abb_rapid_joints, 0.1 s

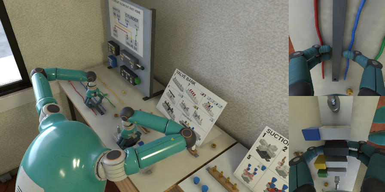R joints 111 59 -63 142 -81 93 121, 316 -98 49, 5 0 -100, -97 23 -5, 51, tips 0 -36 135, 12 31 131, -12 31 131. L joints 100 97 -77 115 -82 79 27, 447 358 1, -1 0 -100, 97 -24 -1, 27, tips 0 23 129, 12 -21 131, -12 -21 131. Torso joints 378. Base. Camera -302 -701 1048, 61 50 -61, 64 -77 1
T_ROB_R: MoveAbsJ [111.4,58.9,-63.3,141.5,-81.0,93.5,121.5], vmax, fine, tool0;
T_ROB_R: g_MoveTo 50.6;
T_ROB_R: Set_thumb [0.0,-36.3,135.5];
T_ROB_R: Set_index [11.5,31.5,131.4];
T_ROB_R: Set_middle [-11.5,31.3,130.9];
T_ROB_L: MoveAbsJ [100.3,97.5,-76.7,115.5,-81.5,79.5,27.5], vmax, fine, tool0;
T_ROB_L: g_MoveTo 27.3;
T_ROB_L: Set_thumb [0.0,23.0,129.2];
T_ROB_L: Set_index [11.5,-21.4,130.6];
T_ROB_L: Set_middle [-11.5,-21.4,130.6];
Set_torso [377.9];
Set_base [0.0,0.0,0.0];

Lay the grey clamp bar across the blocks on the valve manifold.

T_ROB_R: MoveAbsJ [111.3,58.9,-63.4,141.6,-81.2,93.4,121.5], vmax, fine, tool0;
T_ROB_R: g_MoveTo 35.4;
T_ROB_R: Set_thumb [0.0,-25.4,132.7];
T_ROB_R: Set_index [11.5,25.3,130.6];
T_ROB_R: Set_middle [-11.5,24.7,129.2];
T_ROB_L: MoveAbsJ [100.0,97.4,-76.9,115.5,-81.8,79.0,27.4], vmax, fine, tool0;
T_ROB_L: g_MoveTo 27.1;
T_ROB_L: Set_thumb [0.0,22.9,129.2];
T_ROB_L: Set_index [11.5,-21.7,130.7];
T_ROB_L: Set_middle [-11.5,-21.2,130.9];
Set_base [-0.1,-0.2,0.0];
